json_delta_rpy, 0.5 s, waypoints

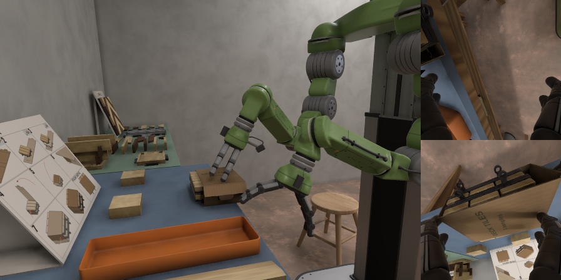R 570 -3 867, 48 -6 -88, 33 94 11, 126, tips 18 -89 138, 18 85 139, -18 88 138, -18 -88 138. L 468 169 780, 47 -1 -88, -84 29 -45, 126, tips 18 96 131, 18 -95 134, -18 -96 132, -18 95 133. Base. Camera 749 767 1125, -19 -96 -19, -98 20 -4

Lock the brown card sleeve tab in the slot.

{"right": {"position": {"x": -0.3, "y": 0.6, "z": -0.5}, "rotation": {"roll": -0.3, "pitch": 0.1, "yaw": 0.0}, "thumb": {"thumb_x": 0.2, "thumb_y": 1.7, "thumb_z": 0.5}, "index": {"index_x": 0.0, "index_y": 1.4, "index_z": -0.7}, "ring": {"ring_x": 0.0, "ring_y": -0.9, "ring_z": -0.1}}, "left": {"position": {"x": -0.1, "y": -0.5, "z": 0.4}, "rotation": {"roll": 0.1, "pitch": -0.1, "yaw": -0.3}, "thumb": {"thumb_x": 0.0, "thumb_y": 0.3, "thumb_z": -0.8}, "index": {"index_x": 0.0, "index_y": -5.5, "index_z": -4.3}, "middle": {"middle_x": 0.0, "middle_y": 0.3, "middle_z": -0.4}, "ring": {"ring_x": 0.0, "ring_y": 1.3, "ring_z": -1.1}}, "base": {"forward": -0.2, "left": -0.1, "turn_left": 0.0}}
